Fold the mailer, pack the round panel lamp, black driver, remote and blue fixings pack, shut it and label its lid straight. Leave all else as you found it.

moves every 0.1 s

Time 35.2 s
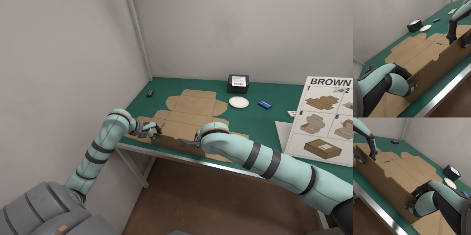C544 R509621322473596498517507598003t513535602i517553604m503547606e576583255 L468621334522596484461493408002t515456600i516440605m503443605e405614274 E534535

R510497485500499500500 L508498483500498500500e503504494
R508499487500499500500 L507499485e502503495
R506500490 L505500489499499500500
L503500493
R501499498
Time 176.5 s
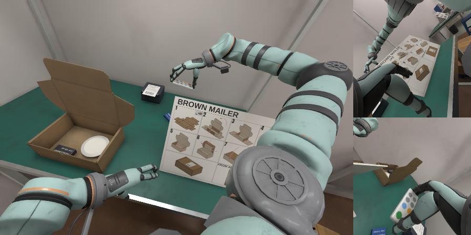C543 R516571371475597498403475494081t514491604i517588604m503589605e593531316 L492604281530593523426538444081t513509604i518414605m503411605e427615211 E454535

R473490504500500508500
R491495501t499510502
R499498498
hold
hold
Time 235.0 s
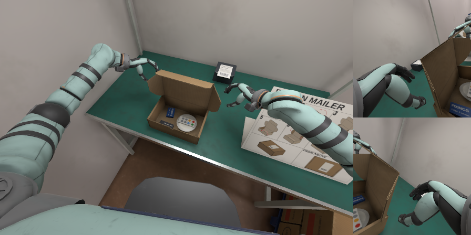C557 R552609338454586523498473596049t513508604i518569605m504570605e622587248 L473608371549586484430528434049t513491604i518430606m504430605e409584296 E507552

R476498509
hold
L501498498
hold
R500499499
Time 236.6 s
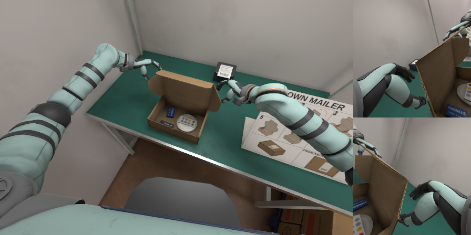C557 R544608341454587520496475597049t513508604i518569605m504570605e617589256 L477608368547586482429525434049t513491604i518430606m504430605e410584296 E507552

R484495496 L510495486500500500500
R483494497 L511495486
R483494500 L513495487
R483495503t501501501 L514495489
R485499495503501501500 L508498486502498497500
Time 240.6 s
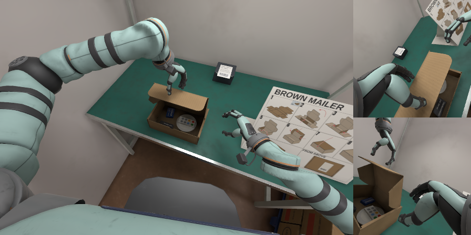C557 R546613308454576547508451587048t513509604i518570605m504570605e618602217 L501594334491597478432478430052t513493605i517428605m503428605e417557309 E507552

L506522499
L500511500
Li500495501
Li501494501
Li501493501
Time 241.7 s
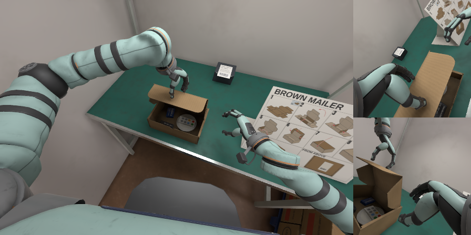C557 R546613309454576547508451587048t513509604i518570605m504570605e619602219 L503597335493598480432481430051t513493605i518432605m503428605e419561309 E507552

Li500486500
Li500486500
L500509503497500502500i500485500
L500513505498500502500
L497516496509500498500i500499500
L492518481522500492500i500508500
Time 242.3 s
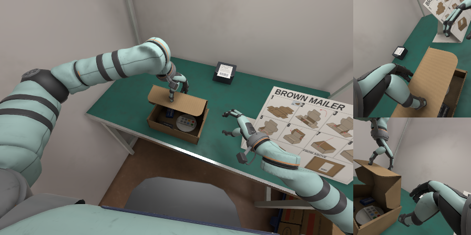C557 R546613308454576546508452587048t513509604i518570605m504570605e618602217 L502604333495599488431488428057t513494605i518420605m503428605e417564307 E507552

L489520476528500489500i500509500
L490521479527500489500
L494523487523500490500t500494500i500502500m500502500
L497524493518500492500t500492500i500502501
R500500501 L499522497512500495500i500502501m500503500
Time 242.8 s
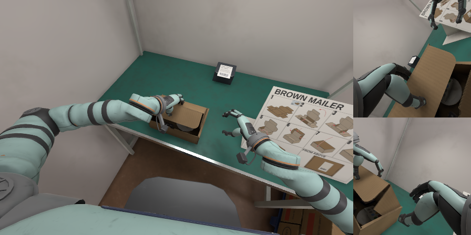C557 R546613309454576547508451587048t513509604i518570605m504570605e619602218 L500616328512595529433530432051t513491605i518426606m503430605e405585293 E507552

L500520499507500498500t500493499i500504500m500503500
L500518501504500499500
L500516500i500503500
L499515498501500500500t501496500i500501500
L498515496501500500500t500497500m501500500
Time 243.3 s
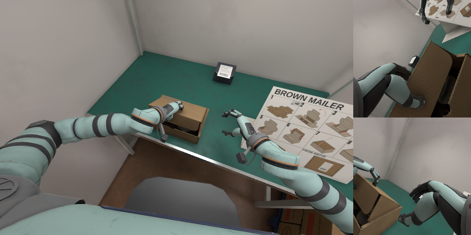C557 R546613309454576547508451587048t513509604i518570605m504570605e619602218 L500624328514593535434535434051t513492604i517427605m503431605e404592287 E507552

L497514495501500500500t500497500i501500500
L497514494502500500500t499497500
L496512490504500499500i500499500m500501500
L494510486506500498500t498497500
L494512485506501498500
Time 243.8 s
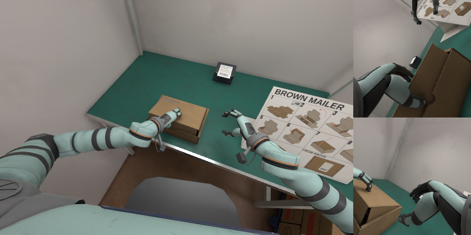C557 R546613308454576547508451587048t513509604i518570605m504570605e618602218 L497630322517589542435542437053t513491604i517424605m503428605e401598278 E507552

L495516486505501498500t500498500i500502500
L495519490503500499500t500502500i500505500m501500500
L496520494502500500500
L498516497501500500500i500505500
L499509499m500501500e500501498
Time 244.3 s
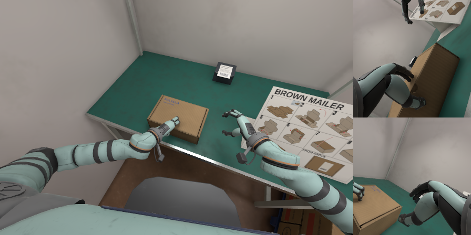C557 R546613309454576547508451587048t513509604i518570605m504570605e618602218 L496640319519587546436546439053t512493604i517427605m504428605e400604270 E507552

L499504499e500499502
Li501505501
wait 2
Li501506500
hold
L499499500
L499494499
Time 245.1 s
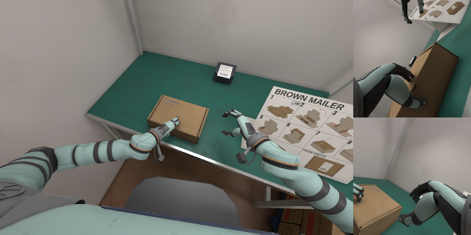C557 R546613309454576547508451587048t513509604i518570605m504570605e618602218 L496640319519587546436547439053t512493604i518427605m504428605e400604271 E507552

L499486500i500506500
L494469503498500501500i500502500
L487457508495500502500i500497500
L475463517490500503500e478453525
L463475526486501505500i500497500
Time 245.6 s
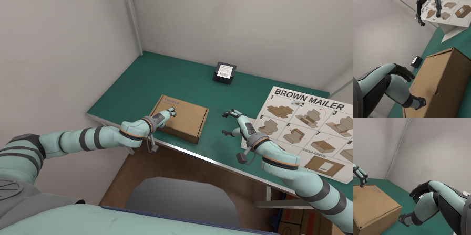C557 R546613309454576547508451587048t513509604i518570605m504570605e618602218 L490625323516591539434539436051t512493604i518430605m504428605e394591278 E507552

L456481530484501506500
L454482530483500506500
L455483530482500505500
L458483529484500505500
L474487519490499503500
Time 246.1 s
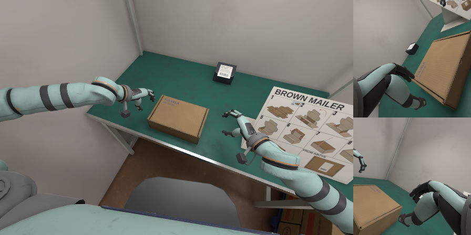C557 R546613308454576547508451587048t513509604i518570605m504570605e619602218 L466617338507599509431511429052t512493604i518429605m504428605e384558284 E507552

hold
hold
hold
hold
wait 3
R501498521498496493500t500505500i500495500m500495500 L517500514492497507500
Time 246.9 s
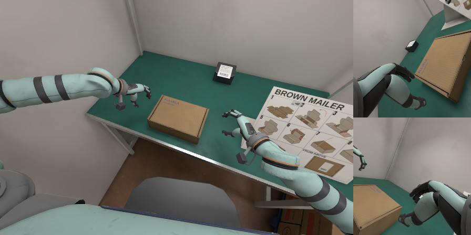C557 R546613308454576547508451587048t513509604i518570605m504570605e618602218 L464616340506600506431508428052t512493604i518429605m504428605e384555284 E507552

R502498542497491487500 L535500529483494515500
R505499552496490485500t500505500i500495500m500495500 L543501536480494518500
R506498552497490484500t500504500i500495500m500495500 L543500536480494518500
R504496549498490484500t500504500 L541499533480493517500
R502495545499490484500t500504500i500497500m500499500 L537498529481494515500
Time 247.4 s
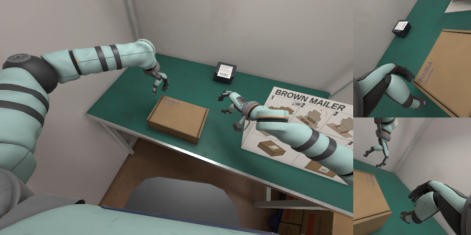C557 R548613333470589535480458588034t513515604i518562605m504562605e622587248 L483617356478592469445462426052t512493604i518428605m504428605e420555309 E507552

R502495545500490484500t499500500i500499500m500499500e491465548 L524497516489496509500
R502496545500491485500t500505499i500496499m500498499
R500496530500494490500t501517496i500488497m500493498 L500498499501500501500
Rt500501500i500499500m500499500
R499497500t500495501i500505501m500502501
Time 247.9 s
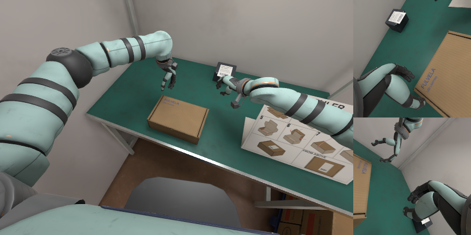C557 R550613352485594532460465585017t513526602i518554604m504558604e618574266 L489617361471586459451450429052t512493604i518428605m504428605e437555313 E507552

hold
hold
B504506498
B510518495
R496500502500500499500 B516531492
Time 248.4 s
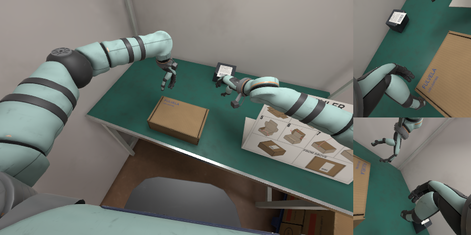C557 R549613353484593533461464584031t513518604i518561605m504561605e615575268 L488616362471587459451450429052t512493604i518428605m504428605e434555315 E507552

B522541490
B526547488
B527550487
L502498498500500500500 B526549487
B523543489
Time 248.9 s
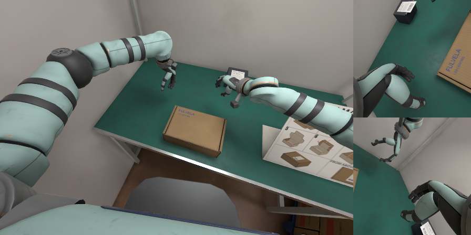C557 R550613352485594532460465585031t513518604i518561605m504561605e619574265 L490617361472586459451450429052t512493604i518428605m504428605e438555312 E507552

B518533491
B512521494
R504498496
hold
hold
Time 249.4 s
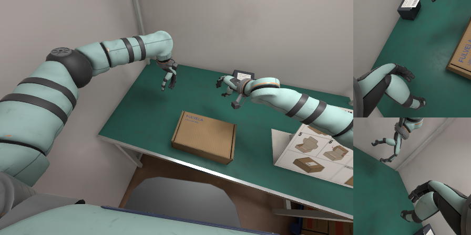C557 R550613351485593532460464585031t513518604i518561605m504561605e619574264 L490617360472586459451450429052t512493604i518428605m504428605e437554312 E507552

hold
hold
hold
hold
hold
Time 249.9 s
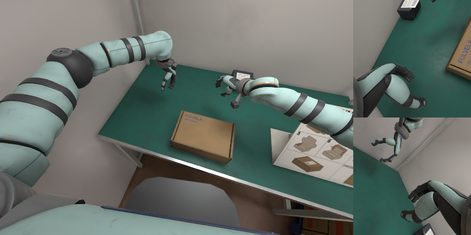C557 R550613352485594532460465585031t513518604i518561605m504561605e618574266 L490617361472586459451450429052t512493604i518428605m504428605e437555313 E507552

hold
R500499498 L500499498
R499505499e498511501 L499505499e502512501
R499514500e498525501 L499514499e500525503
R499522500499500500500e499534501 L499522499499500500500e498533504
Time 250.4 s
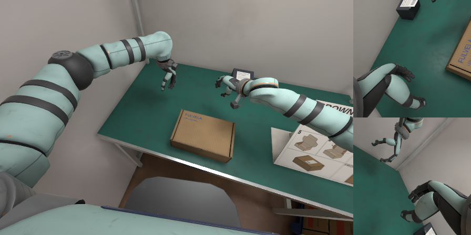C558 R549614351485593532460464585031t513518604i518561605m504561605e617577265 L489618360471586459451450429052t512493604i518428605m504428605e436557313 E507552

R500526500e499536501 L499526500e498534505
R500524500e499534501 L499525500e497531505
R499519499e500531502 L499520499e497527505
R499517498e500529502 L499516498e497525506
R499516498e501528502 L500515498e497523506
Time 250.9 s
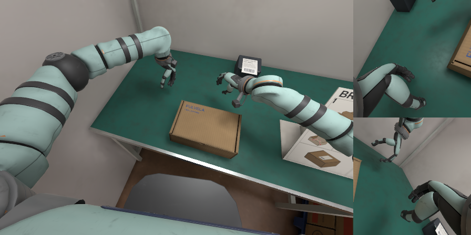C561 R549614345485594531460465585031t513518604i518561605m504561605e617581258 L488618354471586458451449429052t512493604i518428605m504428605e432560309 E507552

R499512498e501527503 L500512498e496521507
R500505499501500500500e501521503 L499505499501500500500e496515506
R500498499e500510502 L499499499
hold
hold
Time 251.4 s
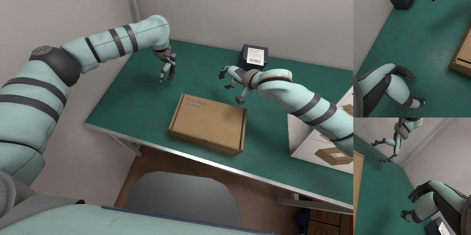C562 R548608341485593532460464584031t513518604i518561605m504561605e617582255 L488613349471587459451450429052t512493604i518428605m504428605e429558307 E507552

hold
hold
R513492511504509501500
R526484521507519502500
R532484525509522502500
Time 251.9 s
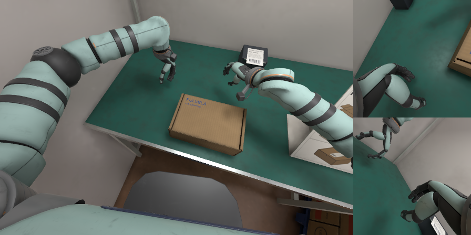C562 R554606346488592539472460587031t513518604i518561605m504561605e616584254 L488613350472587459451450429052t512493604i518428605m504428605e429558307 E507552

R533487525510522502500
R534489525511522501500
R535490524513522500500
R537491522515521499500
R539492520517519498500e485517498
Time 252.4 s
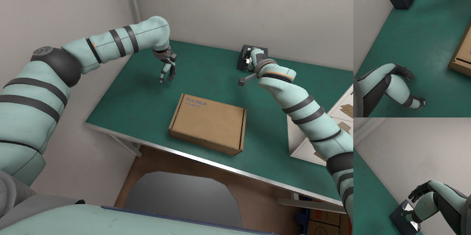C562 R574600360505581559507441580031t513518604i518561605m504561605e609594254 L488613350472587459451450429052t512493604i518428605m504428605e429558307 E507552

R540492517519517496500e486515498
R537492515518515495500e485515500
R522495508512509497500e488510501
R507497502e494504501
Re497501502
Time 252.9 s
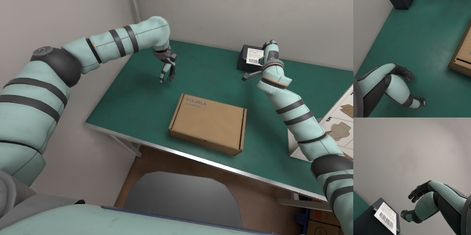C562 R589597367522565573519424562031t513518604i518561605m504561605e604599253 L488613350471587459451450429052t512493604i518428605m504428605e429558307 E507552

hold
hold
R499499499500501500500
R500511500504501499500
R502532501512501496500e481520491
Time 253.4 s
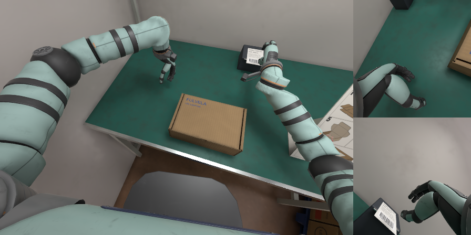C562 R589599367523563574519422560031t513518604i518561605m504561605e602601252 L488613350472587459451450429052t512493604i518428605m504428605e429558307 E507552

R502543504515500495500e473522494
R502541510513499495500e474514504 L500498499
R503528515509499497500
R505513520
R505503517
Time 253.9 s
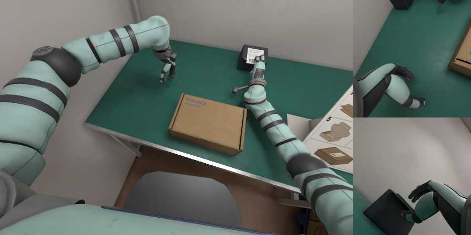C562 R592616375527545585514411543031t513517604i518561605m504561605e592606256 L488613350471587459451450429052t512493604i518428605m504428605e429558307 E507552

hold
hold
hold
hold
hold
hold
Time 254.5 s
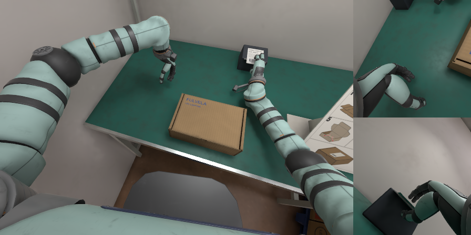C562 R592616377527546585514411543031t513517604i518561605m504561605e591605257 L488613350472587459451450429052t512493604i518428605m504428605e429558307 E507552

R499497499
hold
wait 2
Rt500505500i500496500m500495500
R499497499
Ri500496500m500495500
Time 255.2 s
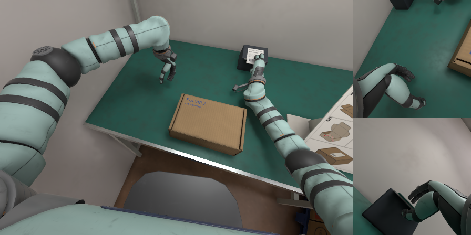C562 R592616377527546585514411543025t513521604i518558605m504558605e591605258 L488613350472587459451450429052t512493604i518428605m504428605e429558307 E507552

R500498498t500503500i500496500m500495500
R500498498t500503500i500496500m500495500
Rt500503500i500496500m500495500
Rt500503500i500496500m500495500
Rt499503500i500496500m500495500
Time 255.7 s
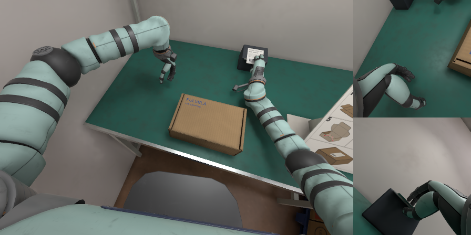C562 R592616377527546585514411543014t513525604i518553605m504550605e591605257 L488613350472587459451450429052t512493604i518428605m504428605e429558307 E507552

Rt499503500i500496500m500495500
Rt500504500i500496500m500495500
Rt500504500i500496500m500500499
R499499499t500504500i500496500m500501499
Rt500504500i500495500
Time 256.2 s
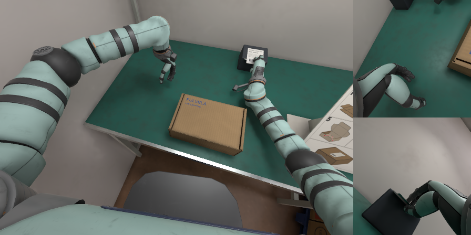C562 R592616377527545585514411543005t513530604i518548606m504548605e591605258 L488613350472587459451450429052t512493604i518428605m504428605e429558307 E507552

R500499499t500504500i500500499
Rt500504500i500500499
Rt500504500
Rt500501499i500497499
Rt501506497i500493498m500497499
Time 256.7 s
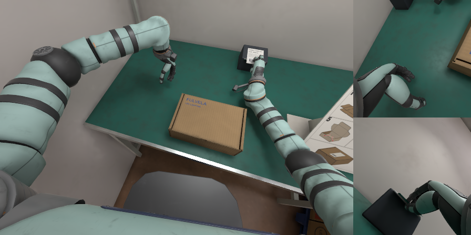C562 R592616377527545585514411543001t513535604i518548605m504549605e591605257 L488613350472587459451450429052t512493604i518428605m504428605e429558307 E507552

R499497499
Rt501507498i499493498m500497499
R499499499t501508498i499493498m500497499
Rt501509497i499492497
Rt501510496i499491496m500496498
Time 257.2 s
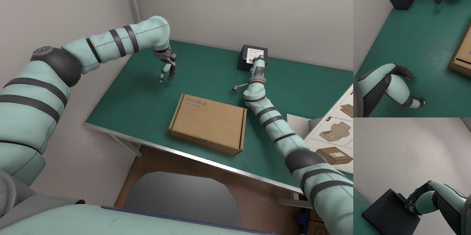C562 R592616377527545585514411543000t513536604i518547605m504548605e591605258 L488613350472587459451450429052t512493604i518428605m504428605e429558307 E507552

Ri499490496
Rt501511495m500495498
R500498499i500489496
R499489498t502511495
R499477496
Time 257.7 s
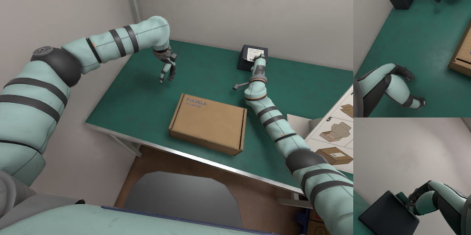C562 R592613377527546585514411543000t513537603i518546605m503546605e591605257 L488613350471587459451450429052t512493604i518428605m504428605e429558307 E507552

R497465492t501511495
R496457488
R496453488e513494497 L499498498
R497456489e514491499
R498473493e508494501
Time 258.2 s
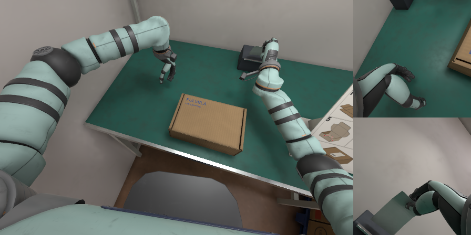C562 R590592372527546585514411544000t513537603i518545605m503547605e597604254 L488613350472587459451450429052t512493604i518428605m504428605e429558307 E507552

hold
hold
hold
hold
Le504514498
